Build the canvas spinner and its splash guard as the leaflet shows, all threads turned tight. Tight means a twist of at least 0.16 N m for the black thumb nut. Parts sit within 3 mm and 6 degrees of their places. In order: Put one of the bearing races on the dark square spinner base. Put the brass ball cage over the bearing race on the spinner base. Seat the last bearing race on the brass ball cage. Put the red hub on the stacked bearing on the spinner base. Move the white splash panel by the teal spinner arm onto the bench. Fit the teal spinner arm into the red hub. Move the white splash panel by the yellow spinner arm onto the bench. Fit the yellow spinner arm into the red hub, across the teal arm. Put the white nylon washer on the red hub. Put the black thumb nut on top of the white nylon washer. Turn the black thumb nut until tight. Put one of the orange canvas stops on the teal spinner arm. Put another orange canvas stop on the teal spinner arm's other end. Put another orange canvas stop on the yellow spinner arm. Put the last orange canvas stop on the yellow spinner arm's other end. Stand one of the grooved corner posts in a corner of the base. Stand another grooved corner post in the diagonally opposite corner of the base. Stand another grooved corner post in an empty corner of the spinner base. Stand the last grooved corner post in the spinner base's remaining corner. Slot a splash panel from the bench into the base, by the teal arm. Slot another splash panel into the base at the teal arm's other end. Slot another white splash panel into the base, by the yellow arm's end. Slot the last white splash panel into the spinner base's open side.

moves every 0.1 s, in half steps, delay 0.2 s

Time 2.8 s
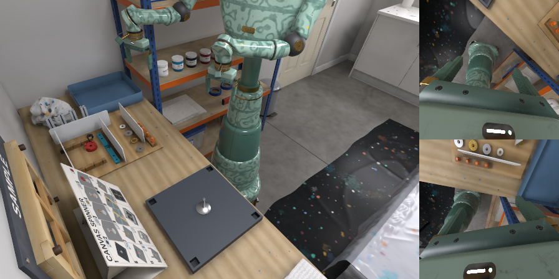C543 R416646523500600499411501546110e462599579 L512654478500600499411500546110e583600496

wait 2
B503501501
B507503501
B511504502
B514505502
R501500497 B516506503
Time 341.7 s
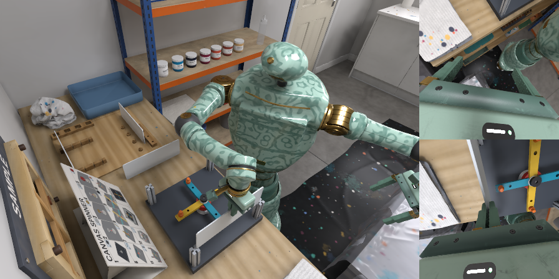C543 R522684353500600499438500578003e482643412 L636668356444583507512500599110e698656408

hold
R499500503
hold
hold
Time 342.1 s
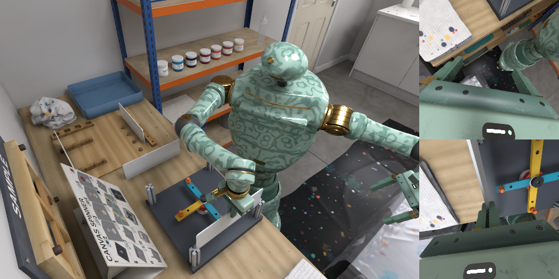C543 R522686353500600500438500578003e482645412 L636668356444583507512500599110e698656408

R500498500
hold
R501504502
R501518502
R498532501
R498544501
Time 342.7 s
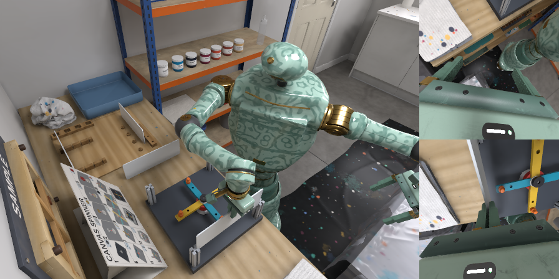C543 R522687353500600500438500578003e482645412 L636668356444583507512500599110e698656408

R501554502e498546504
R501562502
R501560502
R501552502
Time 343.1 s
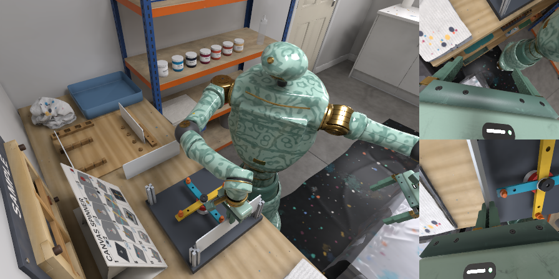C543 R522697353500600500438500578003e482652412 L636668356444583507512500599110e698656408

R500538500
R500526500
R499516503
hold
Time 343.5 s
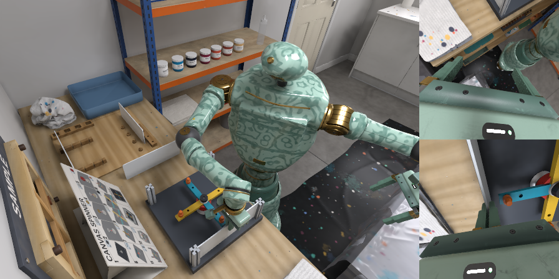C543 R522708353500600500438500578003e482659413 L636668356444583507512500599110e698656408

hold
hold
R500500500500500500500
hold
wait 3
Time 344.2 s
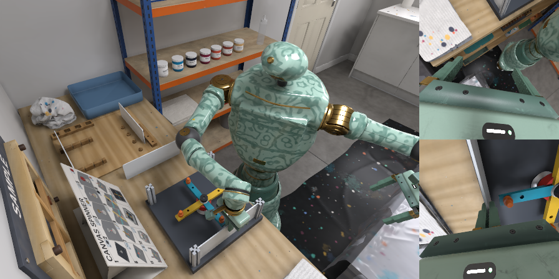C543 R522709353500600499438500578003e482660413 L636668356444583507512500599110e698656408

hold
hold
hold
R500500500500500500518
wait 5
R499490503
R499478503
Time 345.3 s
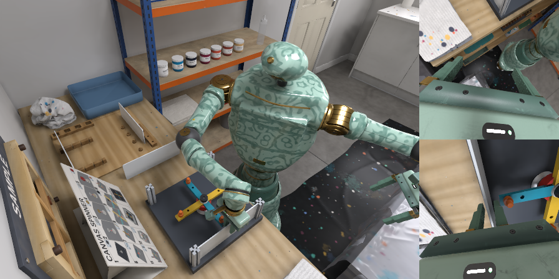C543 R522709353500600500438500578021e482661413 L636668356444583507512500599110e698656408

R499460503
R493446505
R465450517
R435466532
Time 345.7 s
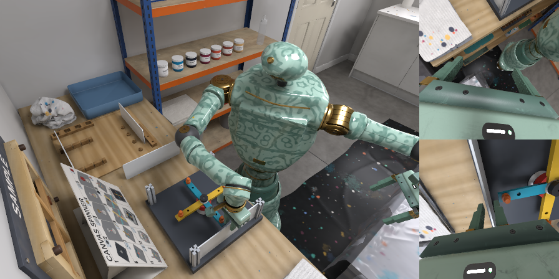C543 R522703353500600499438500578021e482658413 L636668356444583507512500599110e698656408

R410484545
R399494550e418506557
R397498551e422510563
R397500551e429508566
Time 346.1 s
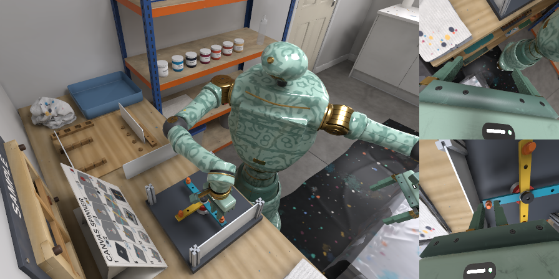C543 R507696360500600499438501578021e470653419 L636668356444583507512500599110e698656408

R395500552e435506569
R396502554e442506571
R398500553e448502572
R398500553e454502570
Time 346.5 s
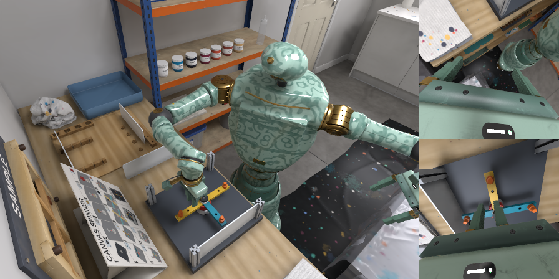C543 R486696371500600499438501578021e455655433 L636668356444582507512500599110e698656408

R397498551e461504568
R397498551
R397500551503502501500
R399500550
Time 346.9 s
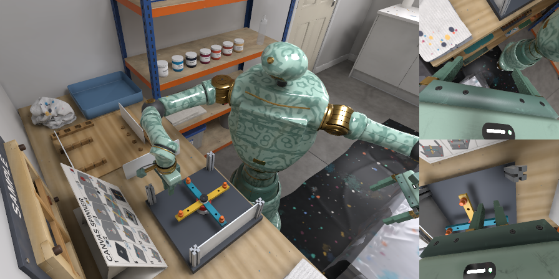C543 R464696383500600499438501578021e444656449 L636668356444583507512500599110e698656408

R399500550
R400502552
R401510551
R406516547
